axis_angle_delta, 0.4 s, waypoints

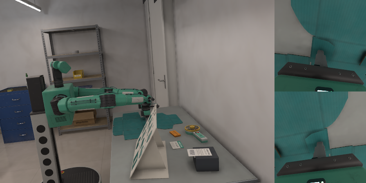R 710 -250 22, 0 1 -100, -13 -99 -1, 0. L 733 -46 22, -1 -1 -100, -12 -99 1, 0. Base. Camera 347 -1884 647, 18 96 -21, 98 -20 -9

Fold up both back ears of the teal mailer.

right position: 0.0 0.0 3.0; rotation: -0.46 0.77 0.44 0.3
left position: 0.0 0.0 3.0; rotation: 0.27 0.14 0.95 0.8; gripper: 0.0
base: 0.0 0.0 0.0
